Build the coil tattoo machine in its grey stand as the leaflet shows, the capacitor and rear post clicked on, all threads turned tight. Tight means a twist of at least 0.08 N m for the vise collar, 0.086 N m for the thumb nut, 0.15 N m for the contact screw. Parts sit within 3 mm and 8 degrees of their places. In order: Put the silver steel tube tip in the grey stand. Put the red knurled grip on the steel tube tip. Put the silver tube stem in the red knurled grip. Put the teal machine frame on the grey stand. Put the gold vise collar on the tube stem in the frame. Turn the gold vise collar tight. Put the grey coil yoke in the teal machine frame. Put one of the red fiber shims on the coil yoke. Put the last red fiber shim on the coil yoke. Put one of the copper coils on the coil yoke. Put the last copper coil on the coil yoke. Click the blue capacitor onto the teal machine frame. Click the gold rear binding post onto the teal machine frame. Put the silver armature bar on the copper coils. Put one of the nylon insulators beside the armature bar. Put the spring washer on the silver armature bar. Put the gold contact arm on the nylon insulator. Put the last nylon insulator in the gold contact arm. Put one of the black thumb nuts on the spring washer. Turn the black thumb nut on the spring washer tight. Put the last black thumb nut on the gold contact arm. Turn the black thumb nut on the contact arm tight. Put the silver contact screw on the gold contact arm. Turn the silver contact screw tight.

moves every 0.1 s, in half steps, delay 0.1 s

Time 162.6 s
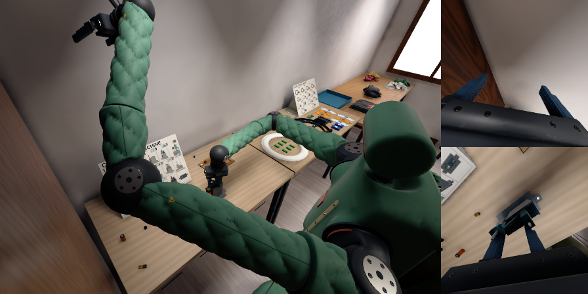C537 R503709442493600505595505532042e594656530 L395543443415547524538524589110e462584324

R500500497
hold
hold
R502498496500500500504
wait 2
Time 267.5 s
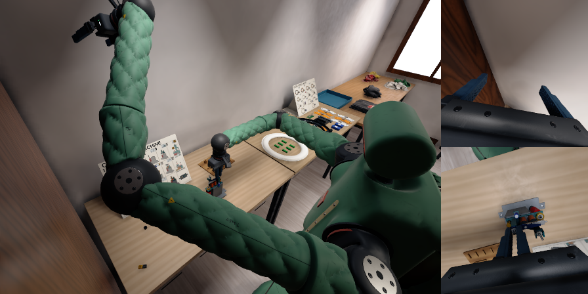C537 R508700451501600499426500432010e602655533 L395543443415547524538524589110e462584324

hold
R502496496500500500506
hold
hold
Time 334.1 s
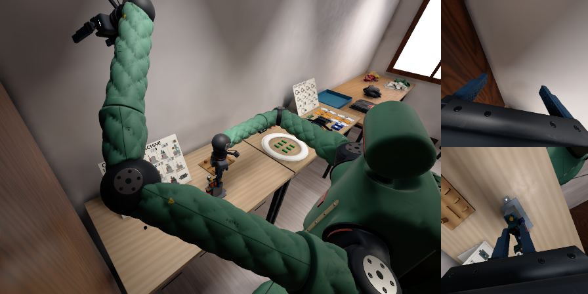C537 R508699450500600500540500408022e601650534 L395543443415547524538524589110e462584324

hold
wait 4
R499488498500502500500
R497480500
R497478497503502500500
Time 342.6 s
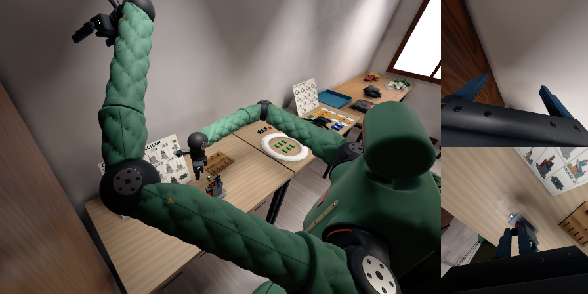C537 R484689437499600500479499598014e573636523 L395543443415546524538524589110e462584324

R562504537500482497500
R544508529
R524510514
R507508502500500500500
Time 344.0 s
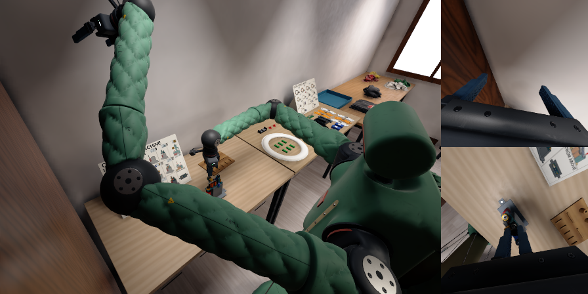C537 R496692446500600500467500594014e589637531 L395543443415547524538524589110e462584324

R499498493
hold
hold
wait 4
R500496497500502500500
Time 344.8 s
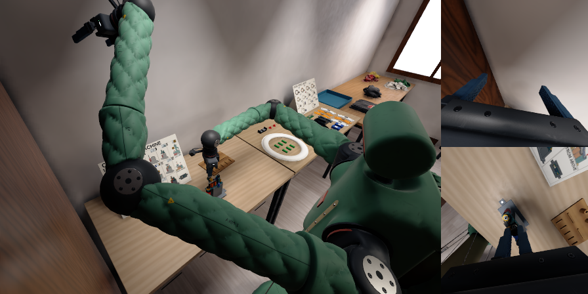C537 R496692445500600500467500594014e588637531 L395543443415547524538524589110e462584324

R500498497500506500500
R502498496500506500500
R502500496
R500502497
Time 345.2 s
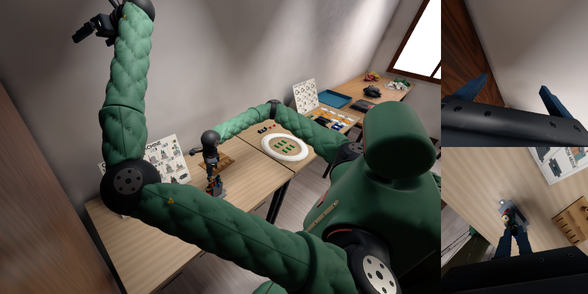C537 R496692445500600500470500596014e588637531 L395543443415547524538524589110e462584324

R500504497
R500504497
R502506496
R502508496
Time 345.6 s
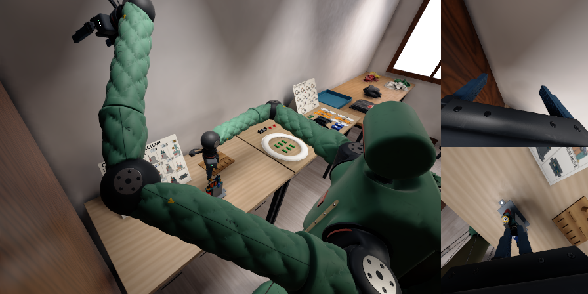C537 R496694446500600500470500596014e588638531 L395543443415547524538524589110e462584324

hold
hold
hold
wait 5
R500496497500546500500
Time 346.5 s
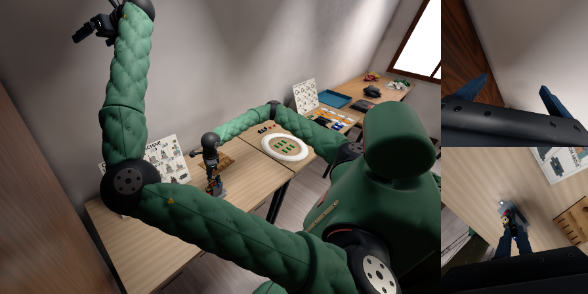C537 R496695445500600500470500595014e588639531 L395543443415547524538524589110e462584324

R500496497500592500500
R502496499500604500500
R502496499500606500500
R502496499500606500500e495508497
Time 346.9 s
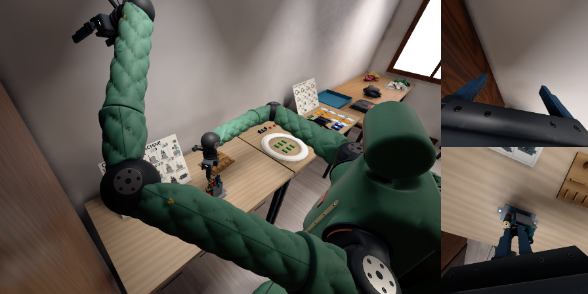C537 R496695446500600500534500594014e589640531 L395543443415547524538524589110e462584324

R502498496500608500500
R502496496501608502500
R503496497501608502500
R502498499500606500500e495512497
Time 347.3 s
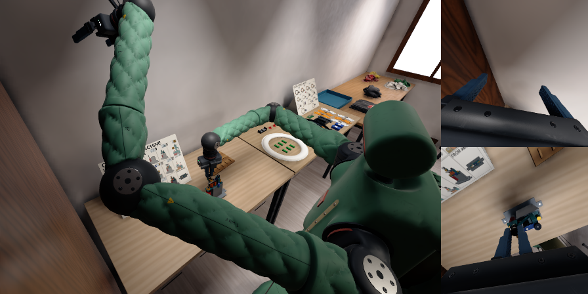C537 R496695446499600500592501539014e589642530 L395543443415547524538524589110e462584323

R502498499500608500500
R502496496500610500500
R502496496500608500500
R502496496500608500500e491508495
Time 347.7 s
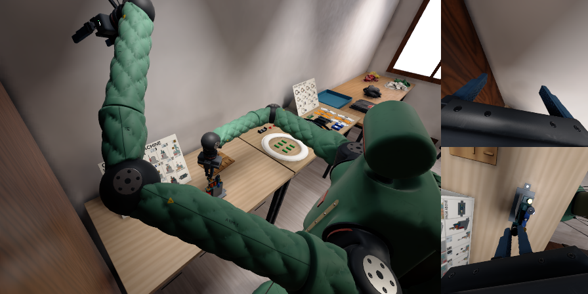C537 R496695446500600500591500459014e589644530 L395543443415547524538524589110e462584324

R502496496500610500500
R502496496500610500500
R502496496500610500500
R502496496500608500500
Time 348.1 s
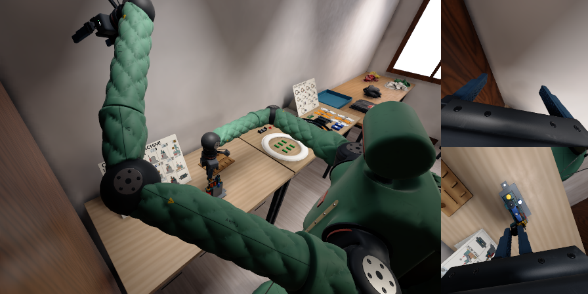C537 R496695446500600500532500405014e589646530 L395543443415547524538524589110e462584324

R500496497500610500500
R500496497500606500500e495510497
R502496496500606500500
R502496496502606499500
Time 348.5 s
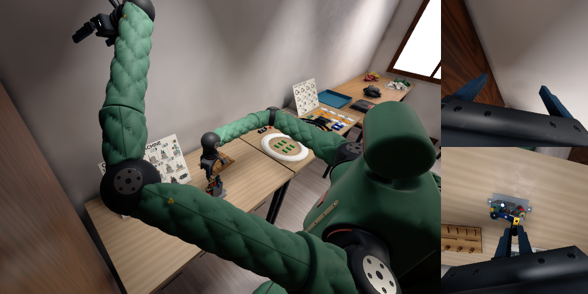C537 R496695445500600499452500412014e589648530 L395543443415547524538524589110e462584324

R500496497502608499500
R500496497500608500500
R500496497501606502500e493512495
R500496497501610502500
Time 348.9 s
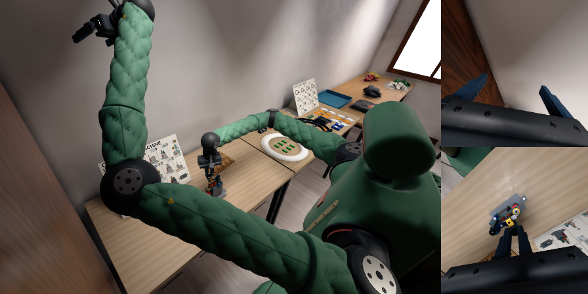C537 R496695445500600499403500475014e589651529 L395543443415547524538524589110e462584324

R500496497500602500500
R500496497500564500500
hold
hold
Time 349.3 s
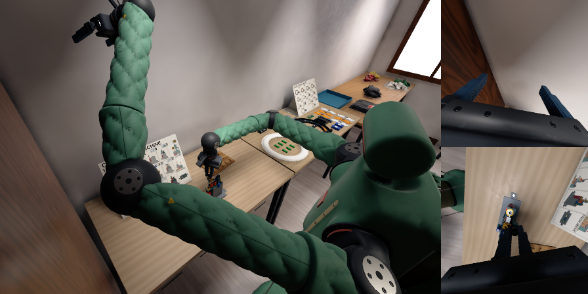C537 R496695445500600500406500533014e589653529 L395543443415547524538524589110e462584324

hold
R500498497500502500510
R502498499502496499508
R502498499502456499500
R502496496500414500500e494490499
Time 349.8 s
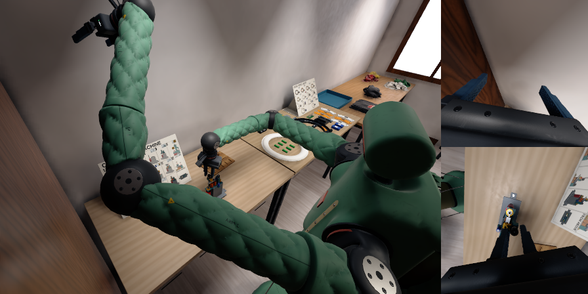C537 R496695446500600500405500532024e589653529 L395543443415547524538524589110e462584324

R502496496500398500500
R500496497501392502500
R500498497500394500500
R500498497500394500500e494490499
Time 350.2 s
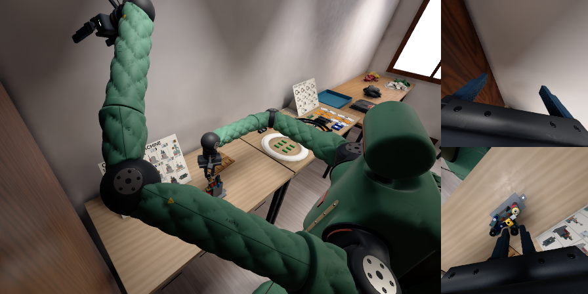C537 R496695446500600500407500462022e589651529 L395543443415547524538524589110e462584324

R502496496500394500500
R502496496500396500500
R500496497500394500500
R502496499500394500500
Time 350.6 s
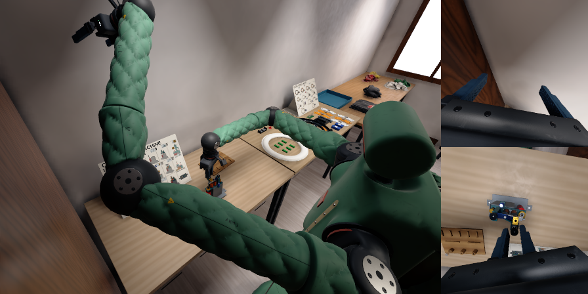C537 R496695445500600500464500407022e589648530 L395543443415547524538524589110e462584324

R503496497500394500500e493490498
R502498496500392500500
R499496496500394500500
R500496497500394500500
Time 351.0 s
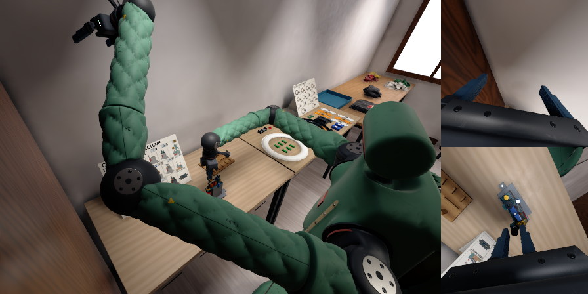C537 R496695446500600500543500410022e589646530 L395543443415547524538524589110e462584324

R500498497500394500500
R503498497500394500500e492490496
R502496496500394500500
R500496497500396500500
